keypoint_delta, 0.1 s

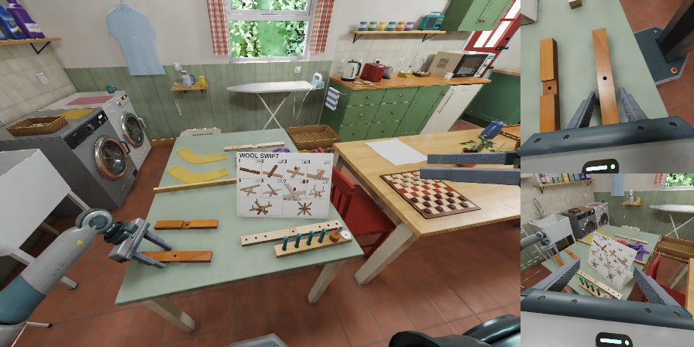R 398 247 322, -67 44 60, 73 21 65, 128. L -363 661 299, 46 89 1, 1 0 -100, 57. Base. Head -10 40. Camera 681, 0 65 76, 100 0 0

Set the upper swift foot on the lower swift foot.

R500500500500500500500500500 L500501500500499540501500460 B500500500 E500500
